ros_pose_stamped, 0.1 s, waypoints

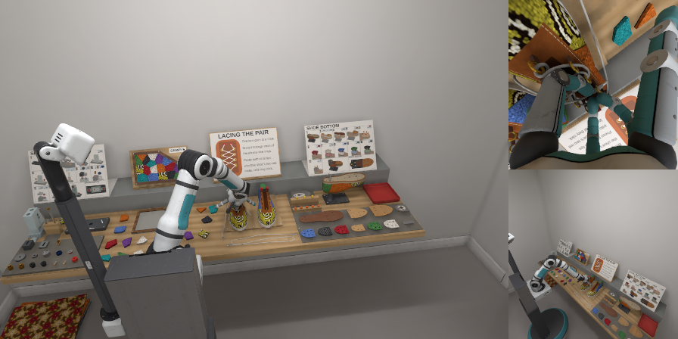R 628 -268 114, 66 17 -73, 74 0 67, 10, tips 0 -13 132, 108 -35 133, 8 11 133, -8 10 133, -106 -35 135. Base. Camera -833 -279 1203, 85 -6 -53, -10 -99 -5
pose: {position: {x: 0.6277, y: -0.2679, z: 0.1138}, orientation: {x: 0.634, y: 0.681, z: 0.310, w: 0.196}}
gripper: {position: 0.0103}
thumb: {thumb_x: 0.0000, thumb_y: -0.0133, thumb_z: 0.1323}
index: {index_x: 0.1085, index_y: -0.0353, index_z: 0.1332}
middle: {middle_x: 0.0078, middle_y: 0.0106, middle_z: 0.1328}
ring: {ring_x: -0.0080, ring_y: 0.0102, ring_z: 0.1332}
little: {little_x: -0.1063, little_y: -0.0345, little_z: 0.1350}
base: {forward: 0.0000, left: 0.0000, turn_left: 0.000}

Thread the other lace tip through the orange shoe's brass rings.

pose: {position: {x: 0.6271, y: -0.2688, z: 0.1142}, orientation: {x: 0.634, y: 0.681, z: 0.310, w: 0.196}}
gripper: {position: 0.0131}
thumb: {thumb_x: 0.0000, thumb_y: -0.0139, thumb_z: 0.1328}
index: {index_x: 0.1125, index_y: -0.0363, index_z: 0.1292}
middle: {middle_x: 0.0084, middle_y: 0.0115, middle_z: 0.1330}
ring: {ring_x: -0.0089, ring_y: 0.0125, ring_z: 0.1327}
little: {little_x: -0.1123, little_y: -0.0362, little_z: 0.1299}
base: {forward: -0.0001, left: -0.0002, turn_left: 0.000}
